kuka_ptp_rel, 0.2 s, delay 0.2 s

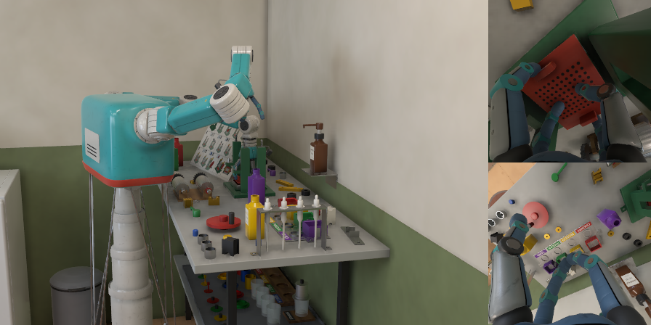R joints 80 91 -36 120 124 -115 63, 307 -351 347, -1 0 -100, 100 -6 -1, 126, tips 0 -75 122, 4 0 122, 0 78 120, -5 0 123. L joints 93 6 -85 52 -84 79 -34, 502 -49 59, 1 0 -100, -12 -99 0, 26, tips 0 19 123, 56 0 123, 0 -20 123, -57 0 123. Torso joints 458. Base. Camera -707 -2252 646, 46 86 -21, 88 -47 0

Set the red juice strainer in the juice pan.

L: PTP_REL {A1 -0.56, A2 -0.04, A3 -0.07, A4 -0.08, A5 -0.09, A6 -0.49, A7 -0.28}
L: GRIP(25.8)
